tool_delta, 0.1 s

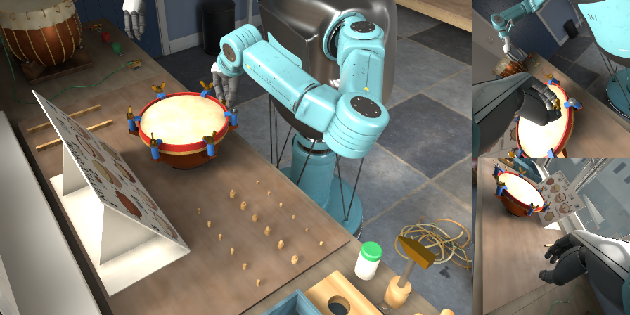R -312 579 1245, 0 100 0, -25 0 -97, 26, tips 15 26 125, 24 67 126, 6 67 125. L -28 586 875, 0 100 -1, 47 -1 -88, 8, tips 15 -34 124, 24 -57 126, 6 -56 125. Base. Camera 790, -1 67 75, 100 1 0

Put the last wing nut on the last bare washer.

R500500500500500500501t500500500i500500500m499500501 L525485510501500499492t501493498i499504498m500503499 B500500500
